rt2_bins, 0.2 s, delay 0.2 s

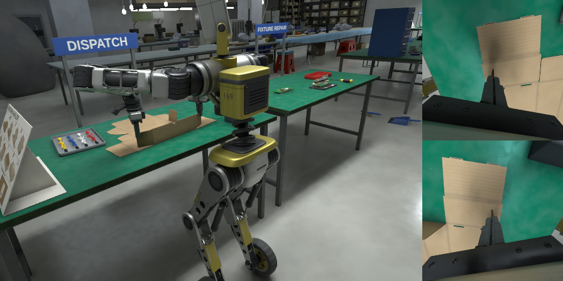R 410 -178 72, 0 0 -100, -92 -39 0, 2. L 397 220 72, 0 0 -100, 94 -34 0, 2. Base. Camera -732 777 552, 68 -61 -40, -68 -73 -4

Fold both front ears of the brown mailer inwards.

0 137 140 128 128 128 190 255 138 116 128 128 128 66 254 128 128 128
